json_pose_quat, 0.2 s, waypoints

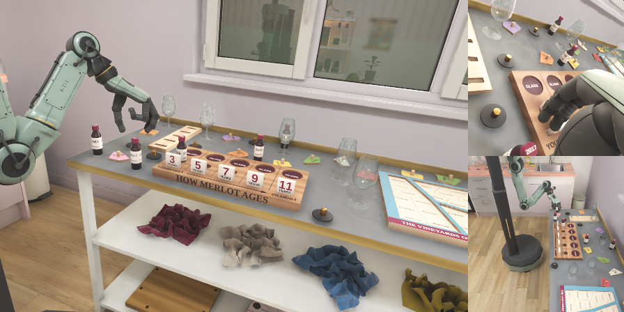R 392 -226 144, 0 0 -100, 35 -94 0, 56, tips 19 19 149, 31 94 150, 8 93 150, -13 48 80. Base. Camera -503 -514 436, 92 -3 -38, 0 -100 8
{"arm": {"position": [0.392, -0.226, 0.144], "rotation": [0.000, 0.984, 0.177, 0.001], "gripper": 0.056, "thumb": [0.019, 0.019, 0.149], "index": [0.031, 0.094, 0.150], "middle": [0.008, 0.093, 0.150], "ring": [-0.013, 0.048, 0.080]}, "base": [0.000, 0.000, 0.000]}

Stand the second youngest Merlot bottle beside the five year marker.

{"arm": {"position": [0.392, -0.226, 0.122], "rotation": [-0.001, 0.984, 0.177, 0.000], "gripper": 0.045, "thumb": [0.019, 0.024, 0.149], "index": [0.031, 0.087, 0.150], "middle": [0.008, 0.088, 0.150]}}
